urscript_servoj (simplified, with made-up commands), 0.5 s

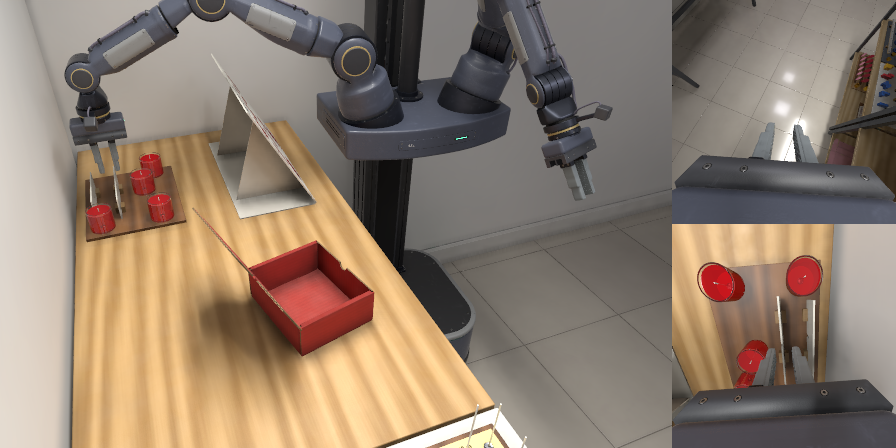R joints 96 45 6 51 -3 64 -95, 28 -789 109, 0 0 -100, 6 -100 0, 23. L joints -56 58 -53 114 16 3 27, 520 145 150, 54 21 -82, 35 -94 0, 26. Torso joints 579. Base. Camera 1248 -635 726, -77 26 -58, 32 95 0
right: servoj([1.6798, 0.7901, 0.1070, 0.8932, -0.0605, 1.1099, -1.6645])
right: rq_move(203)
left: servoj([-0.9791, 1.0097, -0.9321, 1.9932, 0.2754, 0.0471, 0.4737])
left: rq_move(195)
set_torso([0.579])
set_base([0.000, 0.000, 0.0000])

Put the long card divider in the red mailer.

right: servoj([1.6746, 0.8797, 0.0948, 0.8933, -0.0674, 1.0227, -1.6555])
left: servoj([-0.9779, 1.0090, -0.9313, 1.9936, 0.2751, 0.0460, 0.4733])
set_base([0.000, 0.000, 0.0003])
